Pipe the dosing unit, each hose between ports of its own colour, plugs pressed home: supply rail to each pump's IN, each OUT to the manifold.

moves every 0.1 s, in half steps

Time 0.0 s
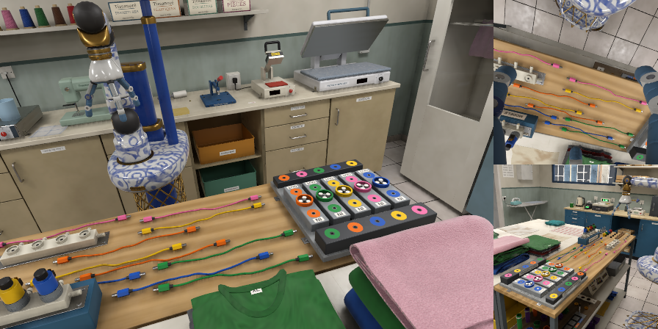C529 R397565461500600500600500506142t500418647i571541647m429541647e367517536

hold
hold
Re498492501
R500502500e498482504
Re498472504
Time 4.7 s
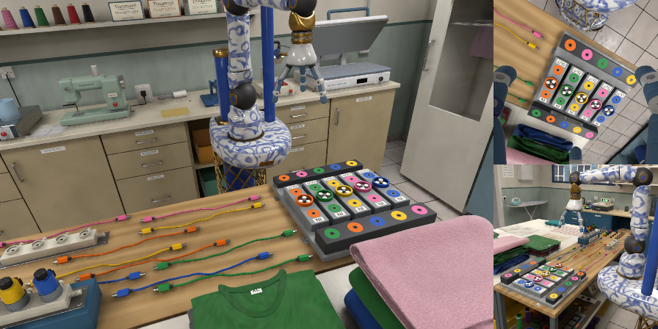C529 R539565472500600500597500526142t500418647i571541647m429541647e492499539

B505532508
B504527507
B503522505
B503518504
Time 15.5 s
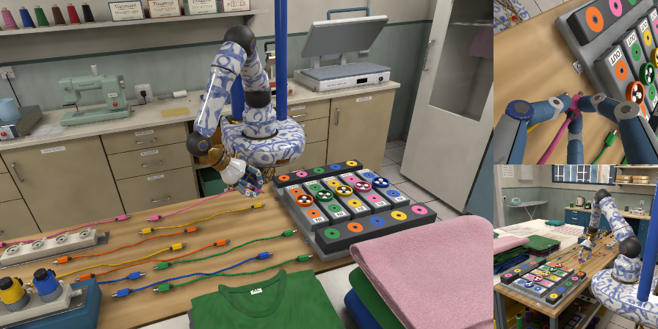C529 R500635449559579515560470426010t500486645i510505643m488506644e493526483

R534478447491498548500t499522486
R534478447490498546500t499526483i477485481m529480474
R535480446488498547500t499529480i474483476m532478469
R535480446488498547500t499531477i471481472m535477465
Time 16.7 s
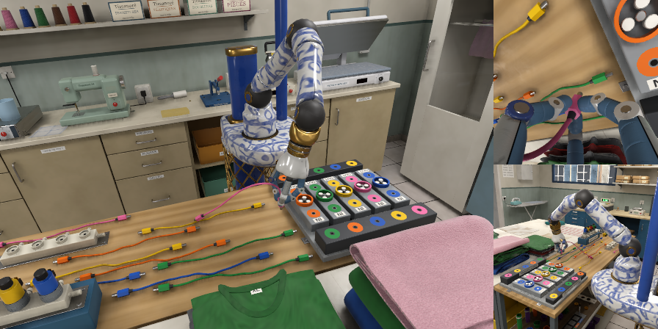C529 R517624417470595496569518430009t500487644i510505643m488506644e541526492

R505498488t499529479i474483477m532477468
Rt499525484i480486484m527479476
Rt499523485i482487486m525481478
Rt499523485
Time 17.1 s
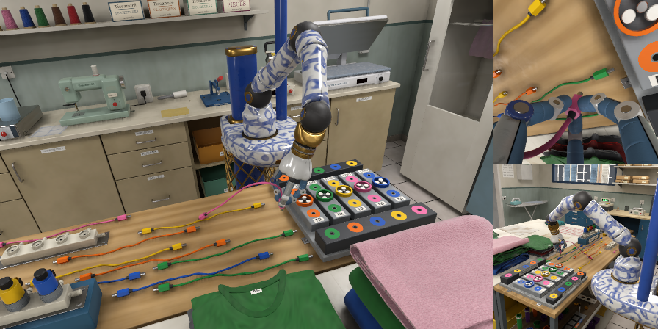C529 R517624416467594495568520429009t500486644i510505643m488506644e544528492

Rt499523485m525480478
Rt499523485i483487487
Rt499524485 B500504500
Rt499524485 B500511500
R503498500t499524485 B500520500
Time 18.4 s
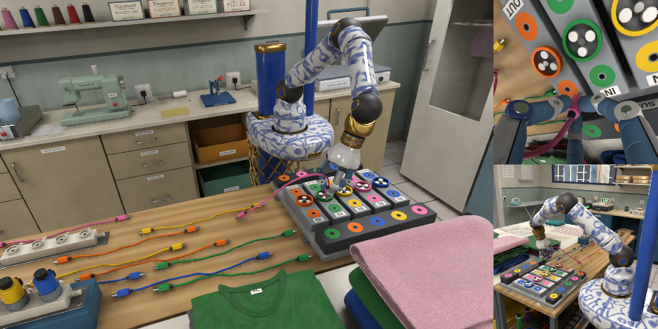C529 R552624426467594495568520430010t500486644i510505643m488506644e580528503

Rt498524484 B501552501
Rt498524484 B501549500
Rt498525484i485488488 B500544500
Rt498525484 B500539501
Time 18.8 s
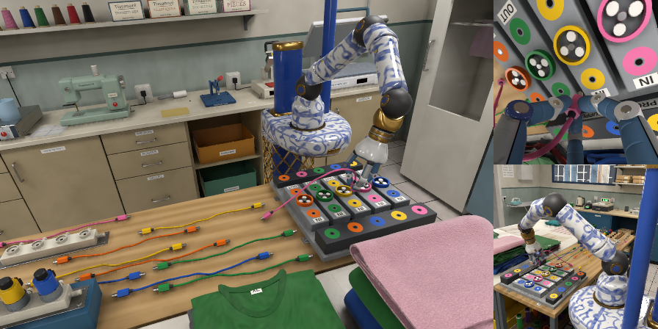C529 R575624432467594495568520430010t500486644i510505643m488506644e600528508

Rt498525484i485488489m525479478 B500532501
Rt498525484 B500524501
Rt498525484 B500516500
Rt498525484m525479477 B500508500
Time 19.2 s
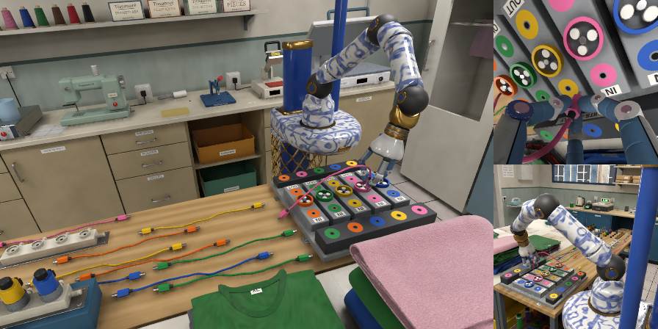C529 R586624436467594495569520430010t500486644i510505643m488506644e611528512

Rt498525483
Rt498525483
Rt498525483i486488489
Rt498525483
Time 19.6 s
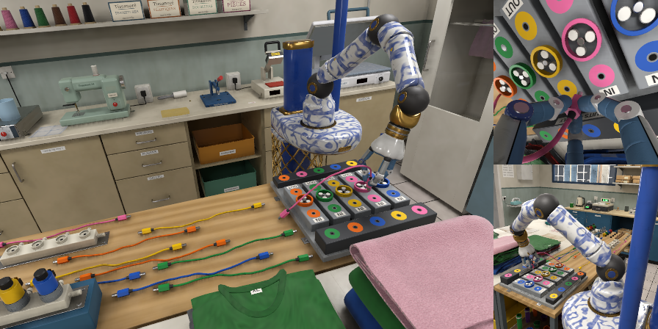C529 R586624436467594495569520430010t500486644i510505643m488506644e611528512

Rt498525483
Rt498525483
Rt498525483i486488490
Rt498525483
Rt498525483
Rt498525483
R503500500t498525483
R508500501t498525483
R518504503t498525483i487488490
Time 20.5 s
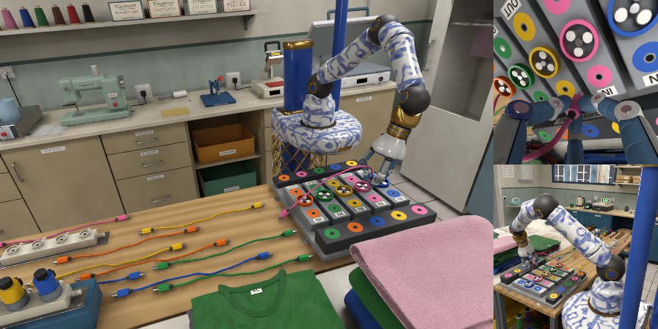C529 R587624436467594495569520430010t500486644i510505643m488506644e612528512

R525510505t498526483m525478477
R527518503t498526483
R521522503t498526483
R513522502t498526483
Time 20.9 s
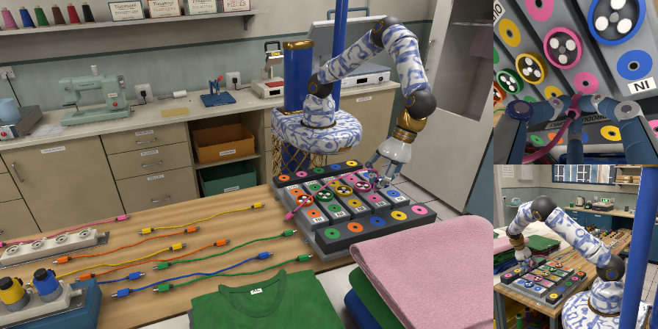C529 R592628436467594495569520430010t500486644i510505643m488506644e614530512

R505518503t498526483
R501510502t498526483i487489491
R500504500t498526483
Rt498526482m525478476
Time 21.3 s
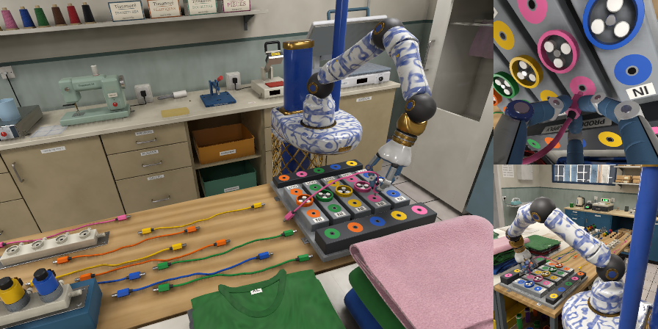C529 R592630437467594495569520430010t500486644i510505643m488506644e615531511

Rt498526482i488489491
Rt498526482
Rt498526482
R498504501t498526482
R498508501500502497500t498526482
R498512501t498526482
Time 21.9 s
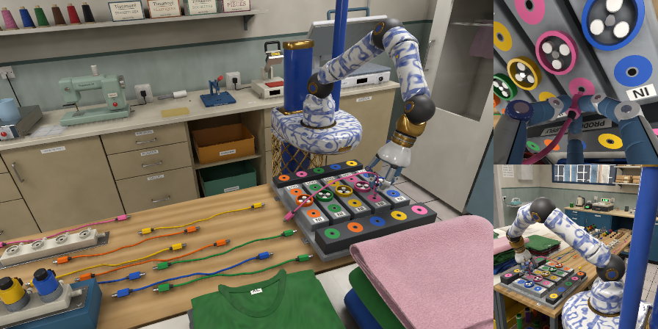C529 R592631437468595495568519429010t500486644i510505643m488506644e615531511

R497512503500500497500t498526482
R498514501t498526482
R498512501t498526482
R500508500t498526482i489489492m525477476
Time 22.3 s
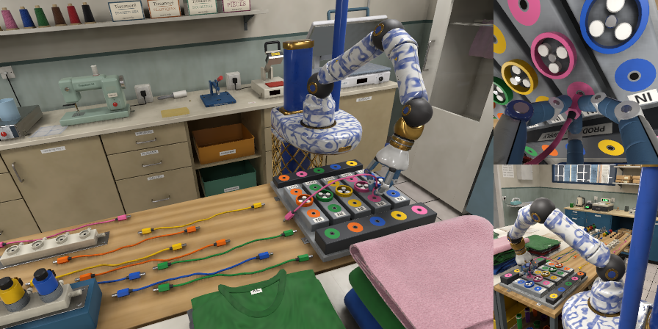C529 R592633437469595495569518430010t500487644i510505643m488506644e614532510

R500504500t498527482i488488491m526477475
Rt498529479i485487488m529476471
Rt498532476i481485485m532475467
Rt498534472i477483480m535474461
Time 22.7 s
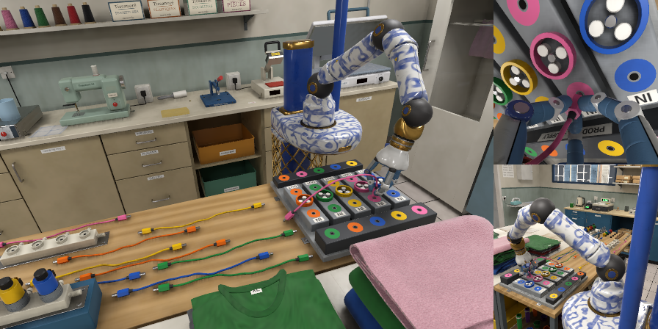C529 R592634437469595495569518430009t500487644i510505643m488506644e614532510

Rt498533474i477483481
R500504500t498531477
R498506501t498530478
R498508501t498530477
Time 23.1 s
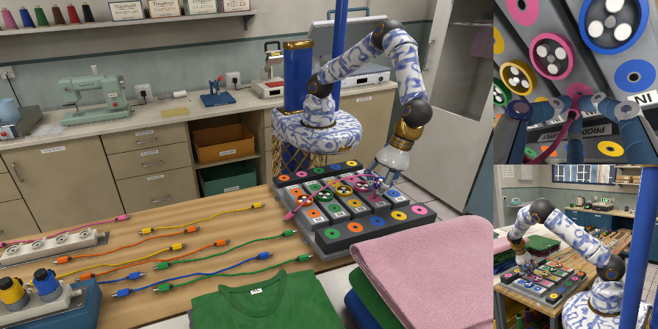C529 R592634437469595495569518430009t500487644i510505643m489506644e614532510

R498514501t498531477m534474462
R497520500t498531477
R497522500t498531477
R497526500t498531477i478483482
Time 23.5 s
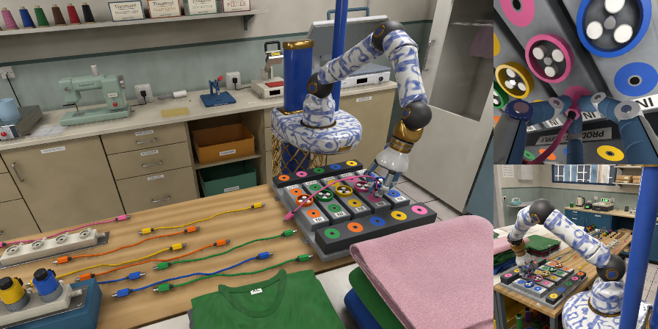C529 R592636437469595495569518430009t500487644i510505643m488505644e615533509

R499528498t498531477
R498526501t500530478i467482469m536481466
R497530500
R497530500
hold
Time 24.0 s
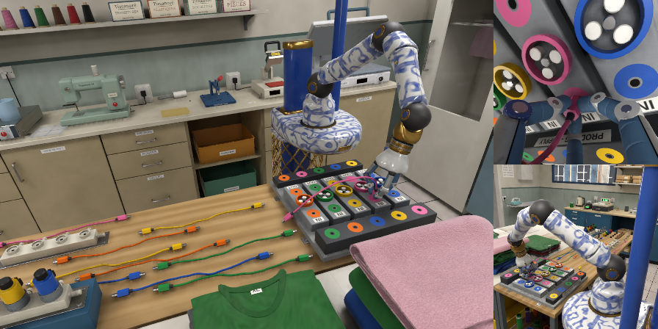C529 R592637437470595494569518430009t500486644i510504642m488505643e615534509

hold
R497526500
R497520500
R497512500
R497506500
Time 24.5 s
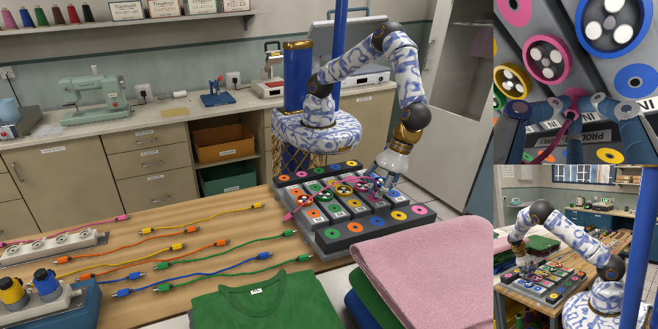C529 R592637437470595495569518430009t500486644i510505642m488505643e615533509

R497502500
R497498500
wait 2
Rt500524486i474485478m529484477
Rt500508496i490494494m511494494
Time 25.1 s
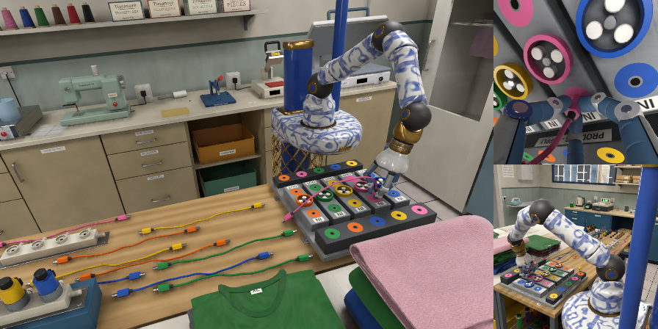C529 R592636437470595495569518430009t500486644i510505643m489506644e614533509

Rt500499500i501500500m500500501
Rt500499500i501501500m499500500
Rt500499499i502501500m499500499
Rt500498499i502501500m499501499
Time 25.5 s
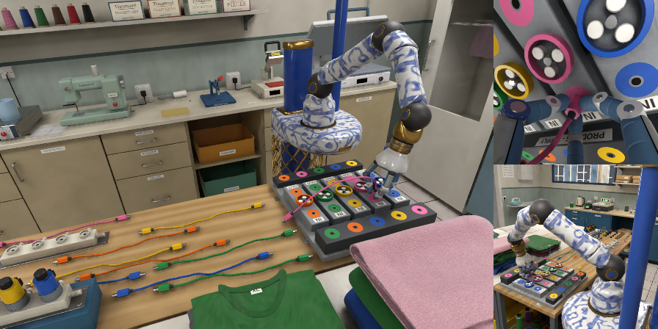C529 R592636437469595495569518430015t500483644i512506643m486507644e614533509

R500500500t500494500i506503501m495503500
Rt500492502i509505503m492505502
Rt500494502i508505503
hold
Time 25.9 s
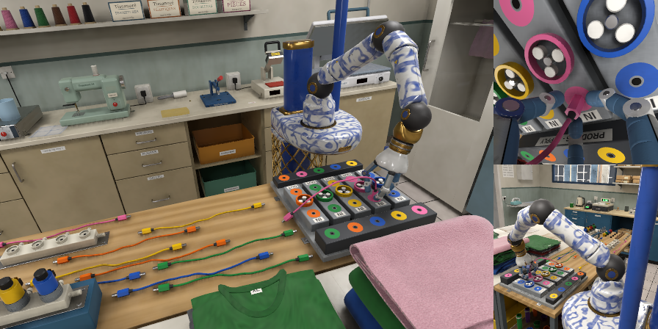C529 R592636437469595495569519430031t500476646i520511646m479512646e615533509

R500500500500500497500t500498501
R500498500502500490500i502502501m499501501
R500498500504500480500i502502501
R497498500510500465500
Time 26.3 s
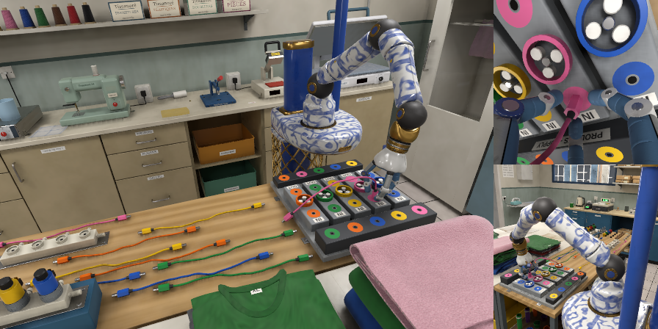C529 R592636437479598497570513430035t500474646i522513647m478513647e611531508

R494498500513500451500
R494496500515502444500e405490466
R496494498514502440500
R499496498514500437500
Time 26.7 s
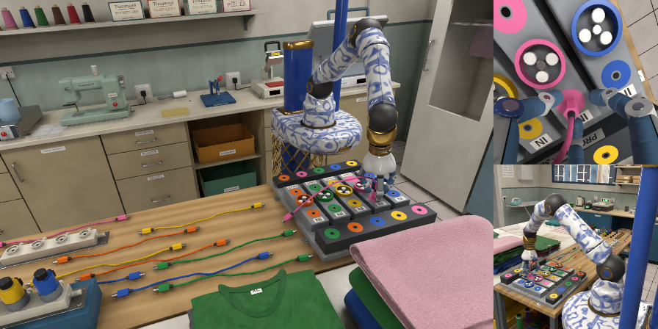C529 R593635437517598507571493430035t500474646i522513647m478513647e593529501

R496496498514500437500
R497496500514500437500
R500498500516500436500
R504500502516502436500
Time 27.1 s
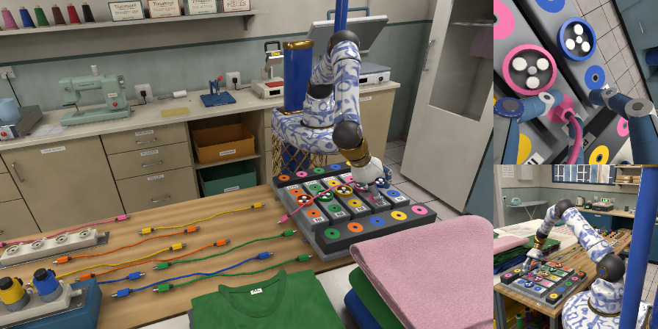C529 R594634437557581517563471428035t500474646i522513647m478513647e573536493

R510502502516502439500e426572461
R514504504515500444500e443574468
R515504505513500451500e458566476
R515496505506500476500e481524493
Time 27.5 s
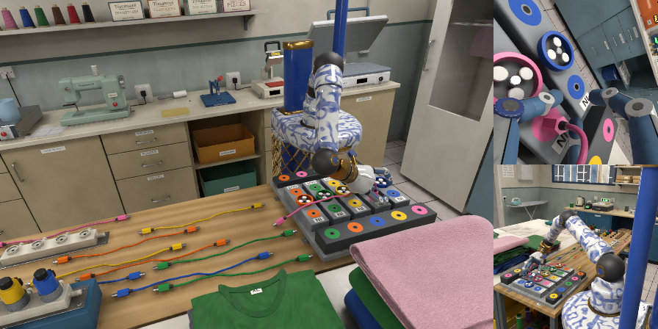C529 R597634438581554524550458424035t500474646i522513647m478513647e561550487

R515486505498500507500e514474509
R518476506490500535500e548430527
R519470507487500549500e572410543
R521464506483500557500
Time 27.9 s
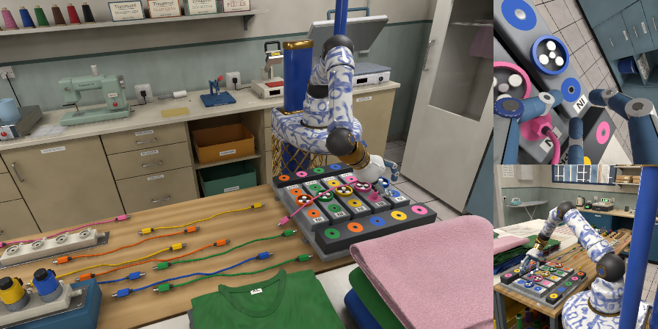C529 R600629439565574519559466427035t500474646i522513647m478513647e569539492

R521464506483500560500
R521466506484500561500
R521468506484500561500
R521470506484500561500
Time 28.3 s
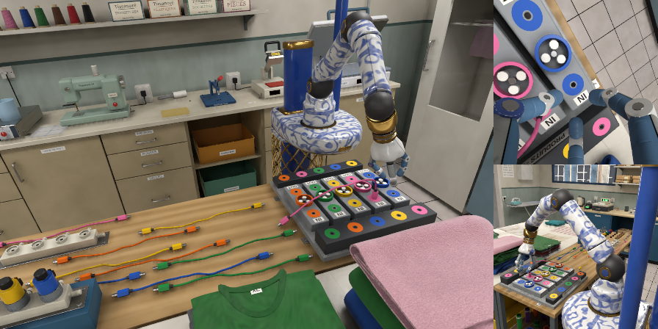C529 R603623440528595508569485430035t500474646i522513647m478513647e586524504

R521470506485500556500
R517476504487500543500
R510484502492500531500
R503494500496500517500
